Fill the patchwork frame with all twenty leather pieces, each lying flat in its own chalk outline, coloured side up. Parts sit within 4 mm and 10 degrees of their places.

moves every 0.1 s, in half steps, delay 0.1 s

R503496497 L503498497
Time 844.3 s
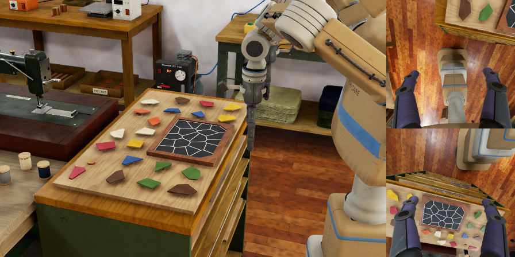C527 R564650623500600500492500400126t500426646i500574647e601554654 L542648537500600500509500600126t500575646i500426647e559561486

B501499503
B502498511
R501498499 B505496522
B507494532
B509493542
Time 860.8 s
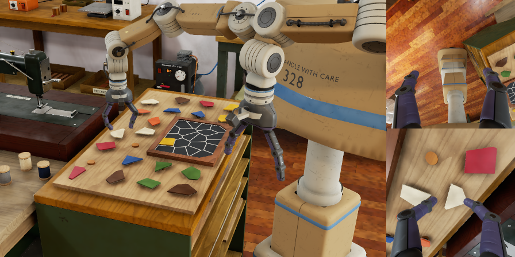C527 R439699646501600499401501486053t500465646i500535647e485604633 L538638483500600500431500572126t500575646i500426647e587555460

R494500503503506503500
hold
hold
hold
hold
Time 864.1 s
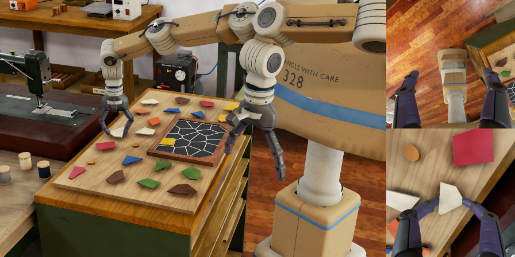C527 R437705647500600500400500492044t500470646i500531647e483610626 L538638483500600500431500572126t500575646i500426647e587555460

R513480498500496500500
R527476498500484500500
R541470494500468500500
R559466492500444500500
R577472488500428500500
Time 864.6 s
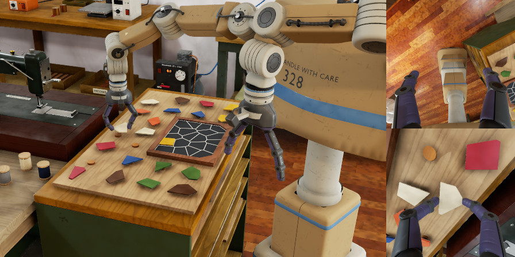C527 R442699647500600501403500475044t500470646i500531647e488601637 L538637483500600500431500572126t500575646i500426647e587555460

R593480483499416499500e532422536
R600490481497406497500e531436526
R601498483497402497500e527446518
R601500485499404499500e519458509
R601498485499402499500e519458506
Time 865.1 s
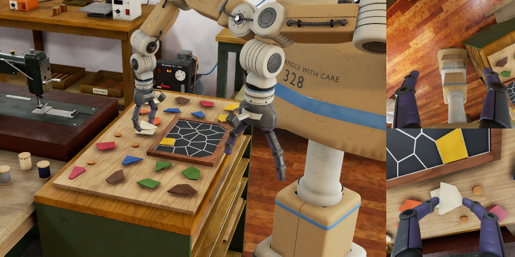C527 R466697643500600501452501412044t500470646i500531647e496580647 L538638483500600500431500572126t500575646i500426647e587555460

R599496485499404499500e511470502
R601498485500402497500
R597496487499404499500
R597498487499404499500
R599496488500404500500
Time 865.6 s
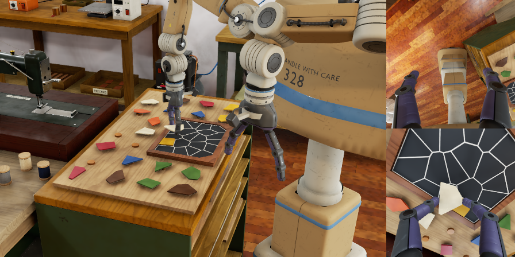C527 R494697639500600500546500411044t500470646i500531647e500571648 L538638483500600500431500572126t500575646i500426647e587554460

R592500487500412500500
R577504488499424499500
R556508493499444499500
R535510497500466500500
R521506498500482500500
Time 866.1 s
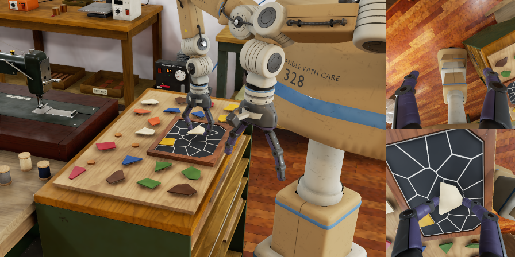C527 R511698637500600500587500451044t500470646i500531647e499573647 L538638483500600500431500572126t500575646i500426647e586554460

hold
R503498500500498500500
hold
hold
R500506500
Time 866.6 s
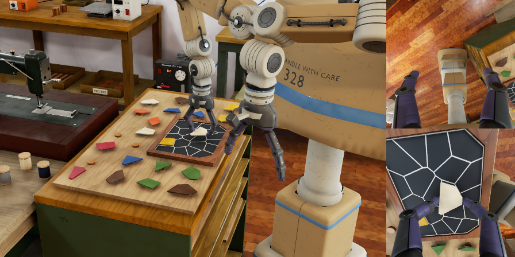C527 R512699637500600500590500456044t500470646i500531647e499575648 L538638483500600500431500572126t500575646i500426647e586554460

R499514499500502500500
R500516497
R501512499
R503506500
hold
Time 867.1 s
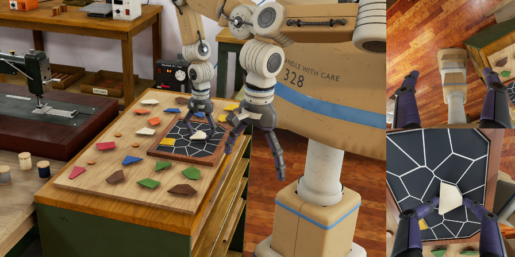C527 R511703636500600500590500455044t500470646i500531647e498578648 L538638483500600500431500572126t500575646i500426647e586554460

hold
hold
Ri500499500
Rt500499500i500501500
Rt500496500i500504500
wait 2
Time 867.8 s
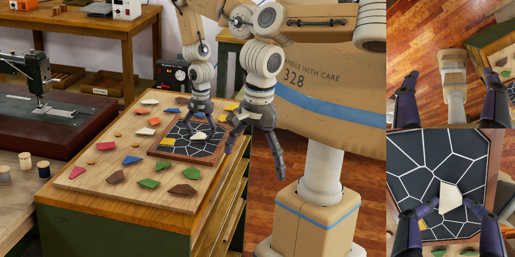C527 R511703636500600500590500455048t500467646i500532647e497579648 L538638483500600500431500572126t500575646i500426647e586554460

R503496500i500501500
R503492500
R500484503501502501500
R486476506501514501500
R465472511500532500500
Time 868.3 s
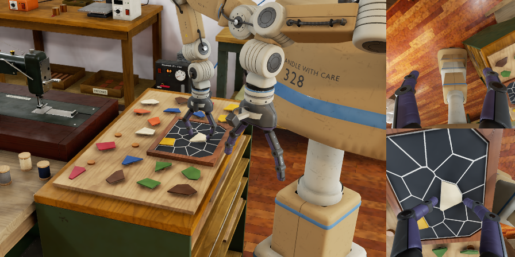C527 R511701637500600501589501454052t500466646i500534647e498577648 L538638483500600500431500572126t500575646i500426647e586554460

R437474520500554500500
R416480528499572501500
R403488533499584501500
R395494536500590500500e503512506
R395502533500592500500
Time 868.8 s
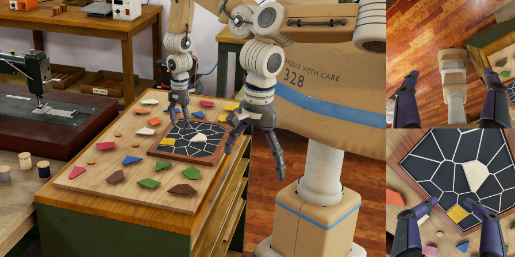C527 R490696643500600500547500412052t500466646i500534647e500570647 L538638483500600500431500572126t500575646i500426647e586554460

R396506532501590501500
R406508530501580501500
R424508525501568501500
R448508517500548503500
R471506511500528503500
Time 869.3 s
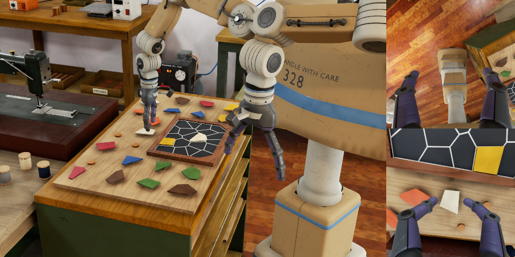C527 R465699651500600500477500403052t500466646i500534647e497580647 L538638483500600500431500572126t500575646i500426647e587555460

R489502506501512501500
hold
hold
hold
hold
R503512497
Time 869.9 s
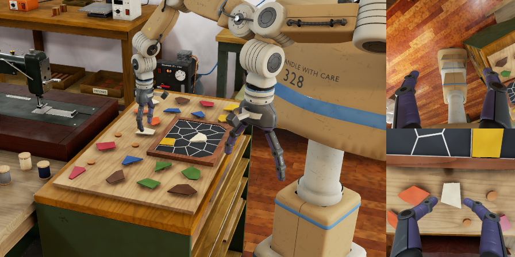C527 R463700652500600500469500405052t500466646i500534647e496583647 L538638483500600500431500572126t500575646i500426647e587555460

R503524497
R501526499
R503518500
R504508498
hold
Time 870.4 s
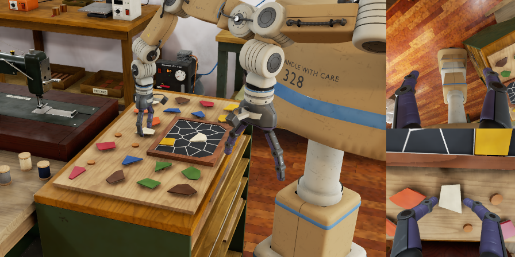C527 R462705651500600500469500405052t500466646i500534647e494587646 L538638483500600500431500572126t500575646i500426647e587555460

R503498500
hold
hold
Rt500505500i500495500
hold
Rt500505500i500495500
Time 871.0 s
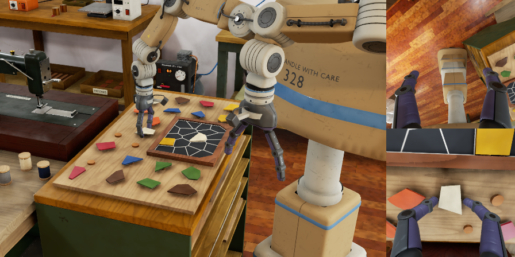C527 R462706651500600500469500405049t500468646i500533647e494588646 L538638483500600500431500572126t500575646i500426647e587555460

Rt500505500i500495500
Ri500495500
R504498501t500501500i500498500
hold
hold
R504488501i500497499
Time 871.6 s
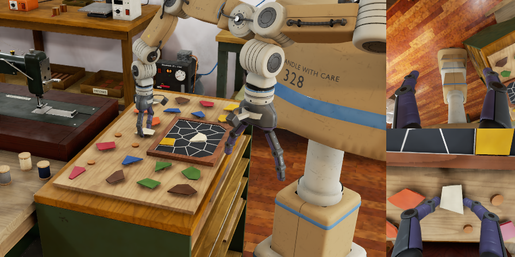C527 R462706651499600500469500405044t500472646i500532647e494588646 L538638483500600500431500572126t500575646i500426647e587555460

R507476498500498500500
R512468487500484500500i500497499
R522466474500466500500t500502500
R537466458500442500500i500498500
R549468445500422500500
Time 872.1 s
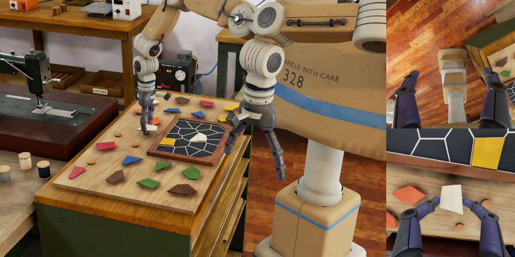C527 R465700648499600500486500401043t500471646i500531646e496582647 L538638483500600500431500572126t500575646i500426647e587555460

R555480439501412499500
R557490433501406499500
R557496430499404499500
R559498432499404499500
R560498433500404500500
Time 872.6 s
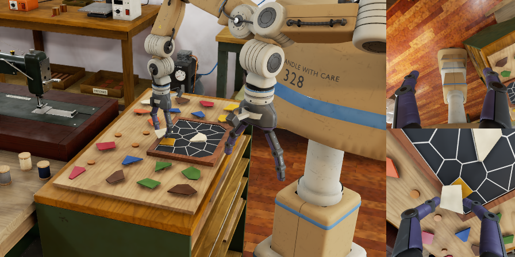C527 R480697630500600501565501424043t500472646i500531647e497575646 L538638483500600500431500572126t500575646i500426647e587555460

R559498434500406500500
R550502440500416497500
R545506449500428497500
R531508464499448499500
R519508480500470500500
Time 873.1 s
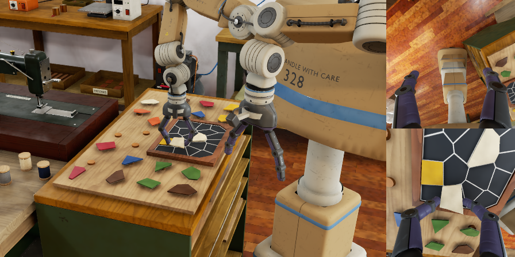C527 R493698615500600501600500490043t500472646i500531647e494580645 L538638483500600500431500572126t500575646i500426647e587555460

R511504491500486500500
R506500497
hold
hold
hold
R501506501
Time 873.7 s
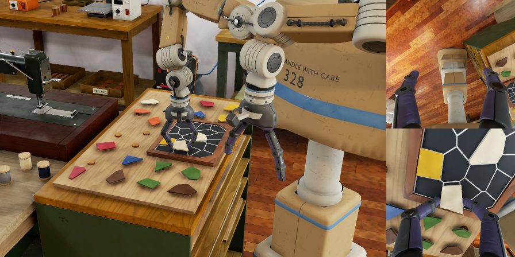C527 R494699613500600500600500500043t500472646i500531647e494583645 L538638483500600500431500572126t500575646i500426647e587555460

R503514503
R504516501
R503512500
R503504500
hold
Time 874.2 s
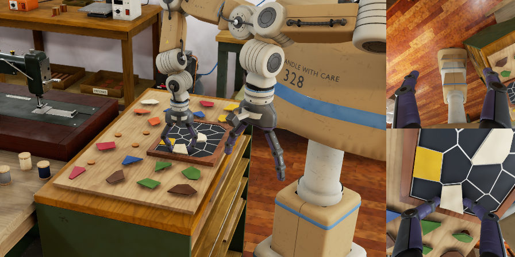C527 R494703613500600500600500500043t500472646i500531647e493586644 L538638483500600500431500572126t500575646i500426647e587555460

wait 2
Rt500501500i500499500
Rt500501500i500499500
Rt500498500i500502500
Rt500495500i500505500
Rt500489500i500509500
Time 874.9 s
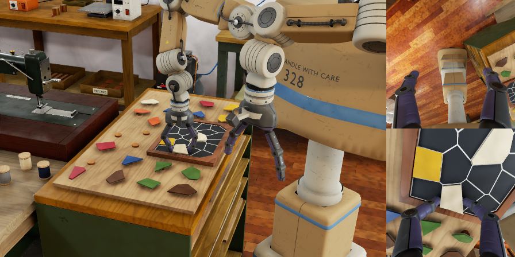C527 R494703613500600500600500500045t500471647i500532647e493586644 L538638483500600500431500572126t500575646i500426647e587555460

Rt500491500i500506500
Rt500495500i500502500
hold
R503494500
R503488500
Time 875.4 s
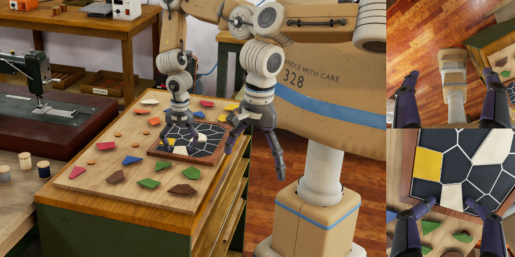C527 R494703613500600500600500500060t500461647i500538647e493586644 L538638483500600500431500572126t500575646i500426647e587555460

R498480490500504500500
R492472473500512500500
R480472451501524501500
R468478426501536501500
R460486408499546501500
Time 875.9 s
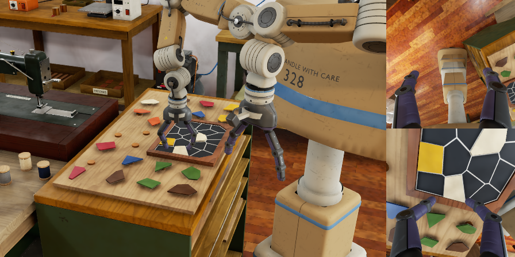C527 R492698608500600500600500491060t500461647i500538647e492586644 L538637483500600500431500572126t500575646i500426647e587555460

R457492400499550501500
R456498398501552501500e464596433
R456504398501552501500e462584415
R459508404500548500500e464560409
R466508416500542500500e469534419
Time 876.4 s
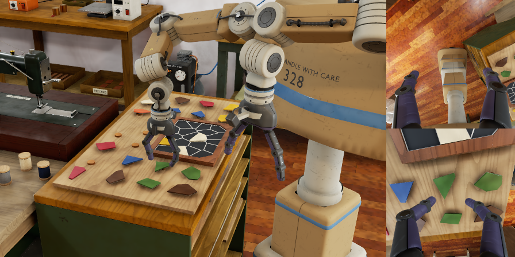C527 R480697581500600500585500448060t500461647i500538647e484609630 L538638483500600500431500572126t500575646i500426647e587554460

R474508434501532501500e475516433
R483508460500520503500e484508452
R492506479500512503500
hold
hold
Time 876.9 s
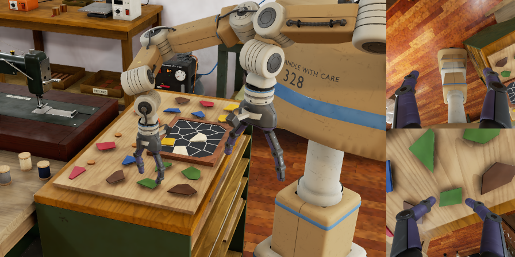C527 R473700566500600501569501427060t500461647i500538647e479614615 L538638483500600500431500572126t500575646i500426647e587554460

hold
hold
hold
R503510500e498500496
R501522499500502500500e498502493
R501524499e500506492
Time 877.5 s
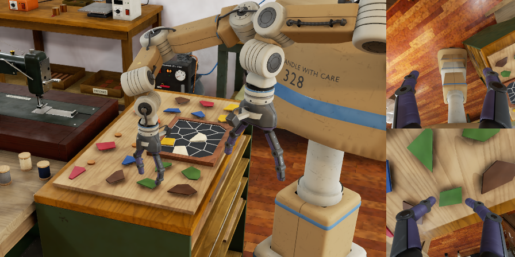C527 R473701566499600501569501427060t500461647i500538647e479614614 L538638483500600500431500572126t500575646i500426647e587554460

R503518500e500506494
R504508501
hold
R503498500
hold
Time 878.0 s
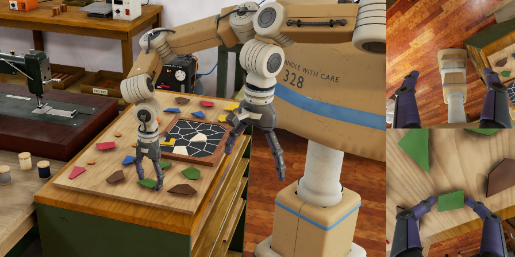C527 R473706566499600500568501427060t500461647i500538647e479615614 L538637483500600500431500572126t500575646i500426647e587555460

Rt500506500i500495500
hold
Ri500495500
Rt500505500i500495500
Ri500495500
Rt500502499i500499499
Ri500498499
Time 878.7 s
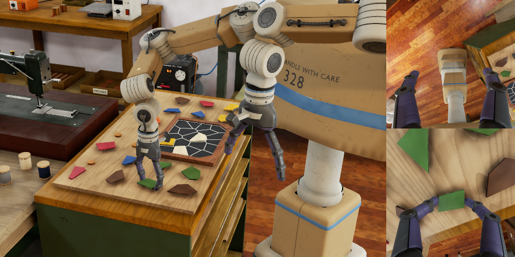C527 R473706566500600500568500427050t500469647i500535647e479615614 L538638483500600500431500572126t500575646i500426647e587555460

hold
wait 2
R503494500
R503490500
R504486498
R503486500
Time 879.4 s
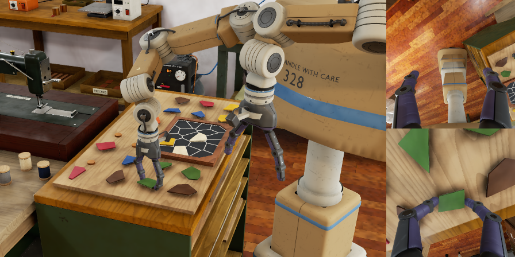C527 R472705566499600500568501427050t500468646i500535646e479614614 L538638483500600500431500572126t500575646i500426647e587555460

R503484500e496486499
R506482503500498500500e494482500
R518476516500484500500
R532470536500466500500
R553468558500444500500
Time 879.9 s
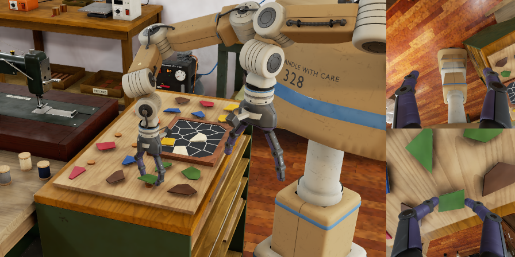C527 R475701568499600500574501432050t500468646i500535646e479610618 L538638483500600500431500572126t500575646i500426647e587554460

R572472578500424500500
R582484591501412499500
R587494595501408499500
R588496596501406499500
R587498595501408499500
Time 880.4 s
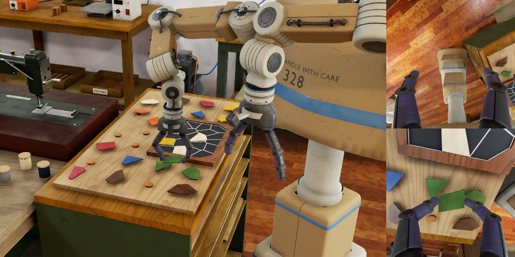C527 R492696588499600500600501492050t500468646i500535646e485601634 L538637483500600500431500572126t500575646i500426647e587554460

R587498595500408497500
R584498595499408499500
R575500584499416499500
R566504570500428500500
R548508554499446501500
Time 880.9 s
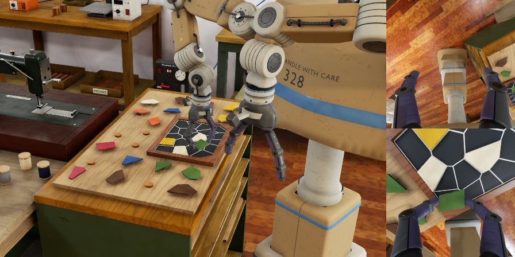C527 R513697613500600500575500567050t500468646i500535646e497584648 L538637483500600500431500572126t500575646i500426647e587555460

R529508533499466501500
R515504514
hold
R503498500500498500500
hold
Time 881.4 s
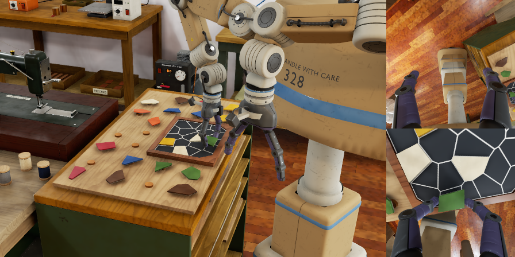C527 R520699621500600500553500585050t500468646i500535646e499582649 L538638483500600500431500572126t500575646i500426647e586555460

hold
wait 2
R503498497
hold
R504498498
hold
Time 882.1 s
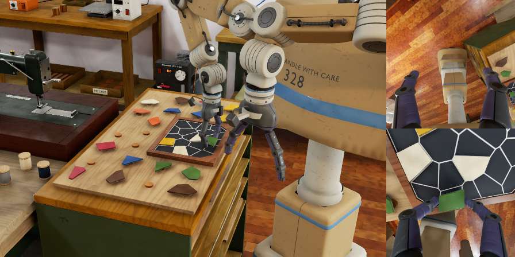C527 R520699620500600500553500585050t500468646i500535646e499583649 L538638483500600500431500572126t500575646i500426647e587555460

hold
R503508500
R503516500
R503516500
R504512501
R504506501
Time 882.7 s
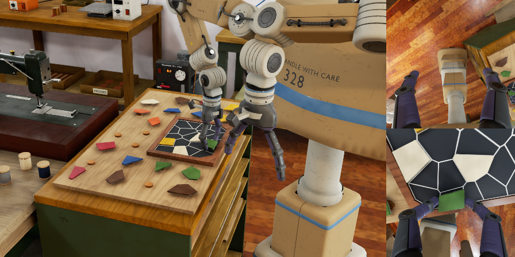C527 R520702620500600500553500585050t500468646i500535646e498586649 L538638483500600500431500572126t500575646i500426647e587555460

hold
hold
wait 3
R501496501
hold
hold
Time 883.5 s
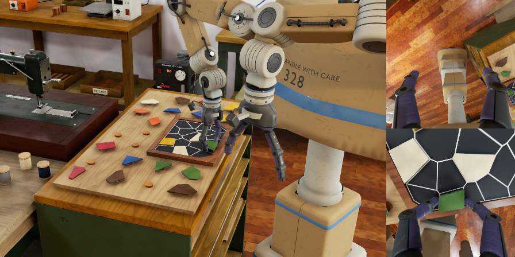C527 R520703621500600500553500585050t500468646i500535646e497587648 L538638483500600500431500572126t500575646i500426647e587555460

hold
Ri500499500
Rt500501500i500499500
Rt500498500i500502500
Rt500497500i500503500
hold
Rt500496500i500501500
R504494501i500499500
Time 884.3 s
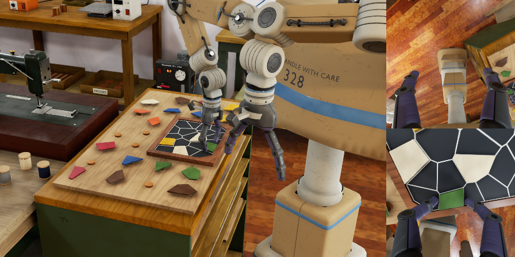C527 R520703621500600500553500585055t500466646i500538646e497587648 L538638483500600500431500572126t500575646i500426647e587555460

R504488501
R494480495499508501500
R475474482499520501500
R452474466500534500500
R425478449500552500500
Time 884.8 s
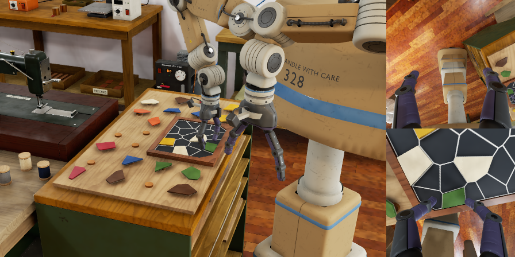C527 R518699619499600500558501581057t500463646i500537646e498583649 L538637483500600500431500572126t500575646i500426647e587555460

R405484441500566500500
R396492438501572499500
R390496433501576499500
R393496433501574501500
R392496431501576501500
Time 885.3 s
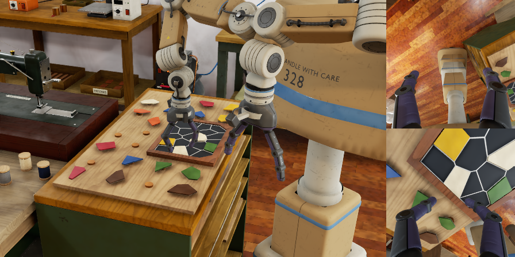C527 R490696601500600499595500530057t500463646i500537646e491592642 L538638483500600500431500572126t500575646i500426647e587555460

R390496430500578500500
R394498431500574500500e457552429
R393504430501574501500e456546418
R399506435501570501500
R410508443501564501500
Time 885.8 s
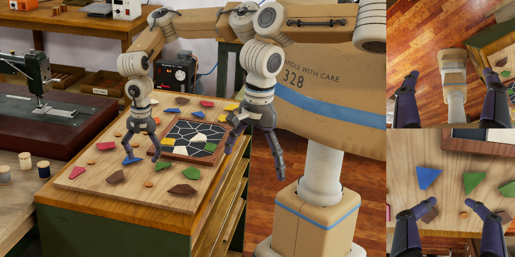C527 R463697584501600499595499468057t500463646i500537646e482603628 L538638483500600500431500572126t500575646i500426647e587554460

R435510458502546504500
R458510474502530504500
R478506488500516503500
R493502496
hold
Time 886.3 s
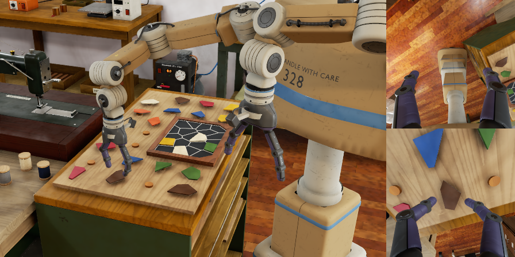C527 R447699574501600499576499435057t500463646i500537646e477610613 L538638483500600500431500572126t500575646i500426647e587554460

R504498501501500501500
hold
hold
R503510500t500504500i500496500
R501524499i500495500
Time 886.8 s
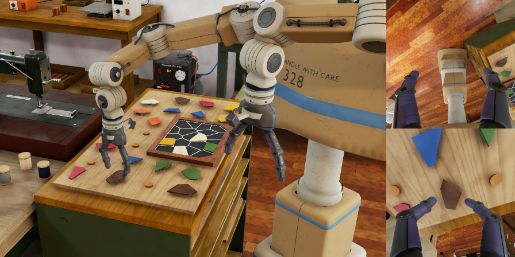C527 R447700574500600500575500434057t500463646i500537646e477610612 L538638483500600500431500572126t500575646i500426647e587554460

R504526498i500496500
R504520498t500503500i500496500
R503508500t500501500i500500501
R503500500
Rt500499500i500501500
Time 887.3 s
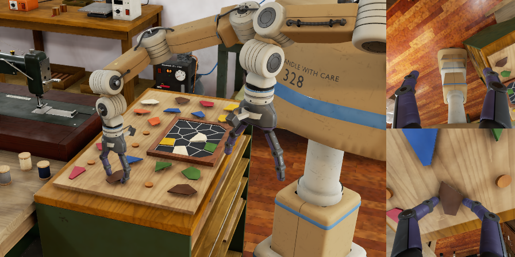C527 R446706574500600500576500434048t500468646i500532646e477613610 L538638483500600500431500572126t500575646i500426647e587554460

hold
Rt500505500i500495500
Rt500505500
Rt500505500
Rt500505500i500495500
Ri500495500
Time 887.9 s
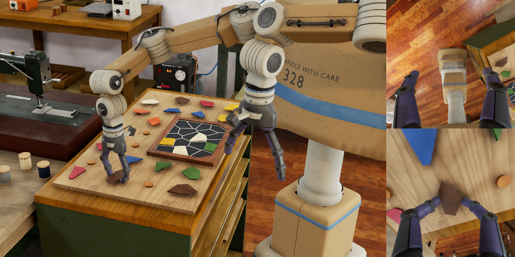C527 R446706573500600500576500434041t500472646i500529647e477613610 L538638483500600500431500572126t500575646i500426647e587554460

Rt500501500i500498500
Ri500498499
hold
hold
hold
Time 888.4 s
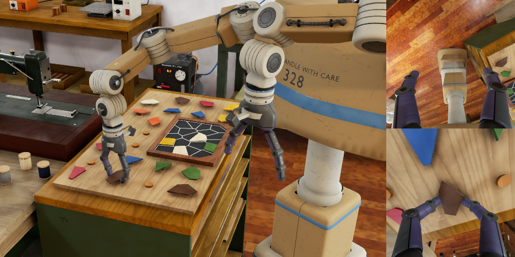C527 R446706574500600500575500434040t500473646i500529646e477613610 L538638483500600500431500572126t500575646i500426647e587554460

R504486501
R507474504
R520468513499504501500
R541466530500508500500
R565466553500514500500
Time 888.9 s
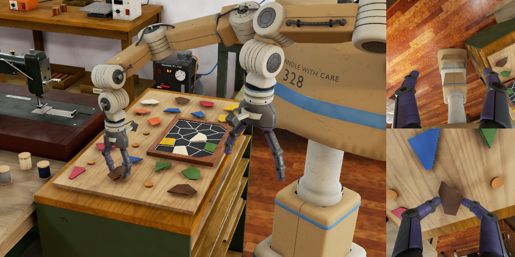C527 R450701577499600500574500432040t500473646i500529646e479610617 L538638483500600500431500572126t500575646i500426647e587554460

R586468572500518500500
R600480583499520499500
R608490587500520497500
R608496587500520497500
R605498587499522499500
